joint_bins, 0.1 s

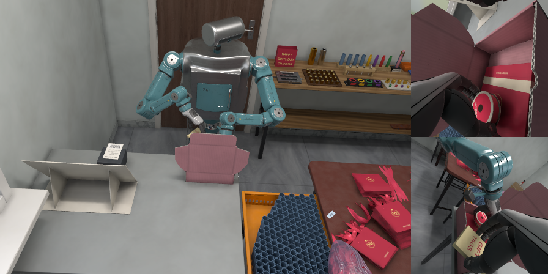R joints 50 28 -34 129 53 -94 11, 442 -83 922, 2 3 -100, 61 79 4, 45, tips 15 16 124, 21 76 126, 4 76 126. L joints 68 20 -68 101 24 -83 30, 566 58 843, 18 29 -94, -84 54 0, 55, tips 15 -11 124, 22 -81 125, 4 -81 125. Torso joints 235. Base. Camera 1804 -42 2041, -77 0 -64, -4 100 5

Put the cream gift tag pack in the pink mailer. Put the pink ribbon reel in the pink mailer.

128 128 128 128 128 128 128 80 128 128 128 128 128 128 128 128 128 126 128 127 126 126 131 128 106 128 128 128 128 128 128 128 128 128 128 128 128 128
